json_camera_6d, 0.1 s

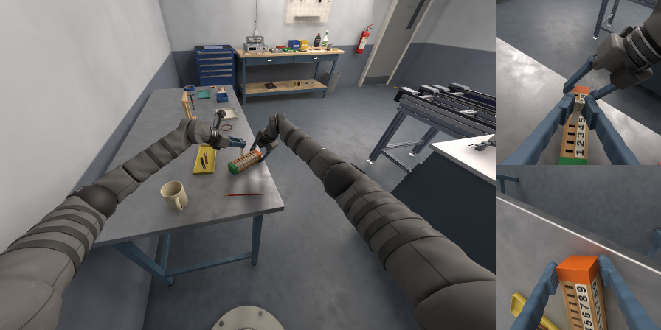R 49 -56 872, -28 42 86, 57 79 -20, 58. L -31 -100 762, 64 7 77, 63 53 -57, 12. Camera 583, 0 -73 -68
{"right": {"position": [0.049, -0.056, 0.872], "rotation": [0.770, -0.436, 0.466, 0.572, 0.795, -0.202], "gripper": 0.058}, "left": {"position": [-0.031, -0.100, 0.762], "rotation": [0.443, -0.847, -0.292, 0.632, 0.527, -0.569], "gripper": 0.012}}

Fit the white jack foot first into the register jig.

{"right": {"position": [0.049, -0.054, 0.875], "rotation": [0.771, -0.437, 0.464, 0.571, 0.797, -0.197], "gripper": 0.054}, "left": {"position": [-0.021, -0.100, 0.772], "rotation": [0.440, -0.850, -0.290, 0.638, 0.523, -0.565], "gripper": 0.000}}
